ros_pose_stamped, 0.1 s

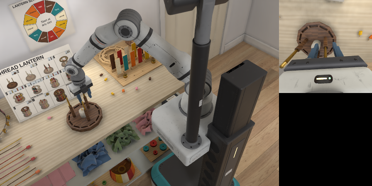R 465 412 103, 0 0 -100, 10 -99 0, 46. Base. Camera -519 619 1092, 61 -33 -72, -56 -83 -9
pose: {position: {x: 0.4648, y: 0.4118, z: 0.1026}, orientation: {x: 0.999, y: 0.051, z: 0.000, w: 0.001}}
gripper: {position: 0.0464}
base: {forward: 0.0000, left: 0.0000, turn_left: 0.000}

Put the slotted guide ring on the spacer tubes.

pose: {position: {x: 0.4650, y: 0.4119, z: 0.1153}, orientation: {x: 0.999, y: 0.051, z: -0.001, w: 0.000}}
